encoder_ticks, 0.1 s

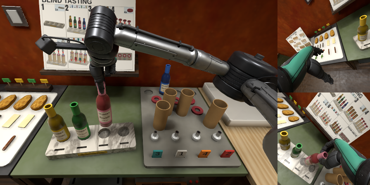R joints 90 35 -71 112 55 -97 73, 502 -58 272, -1 1 -100, 100 -7 -1, 17, tips 15 30 124, 23 62 125, 6 62 125, -10 44 56, -22 42 51. L joints 79 99 -66 126 78 -62 32, 431 370 241, 0 0 -100, -100 0 0, 96, tips 15 12 123, 21 -106 124, 4 -106 125, -13 -107 122, -28 -104 102. Torso joints 270. Base. Head -22 33. Camera 126 -32 536, 72 -31 -62, -37 -93 4
3070,2448,1240,3319,2677,947,2879,17,15,30,124,23,62,125,6,62,125,-10,44,56,-22,42,51,2944,3171,1300,3485,2932,1338,2416,96,15,12,123,21,-106,124,4,-106,125,-13,-107,122,-28,-104,102,270,0,0,2048,1803,2426

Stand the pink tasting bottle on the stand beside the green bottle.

3045,2427,1214,3324,2641,960,2911,2,16,47,118,22,52,122,6,53,121,-10,43,56,-22,42,51,2944,3172,1300,3486,2932,1338,2416,96,15,12,123,21,-106,124,4,-106,125,-13,-107,122,-28,-104,102,270,0,0,2048,1804,2425
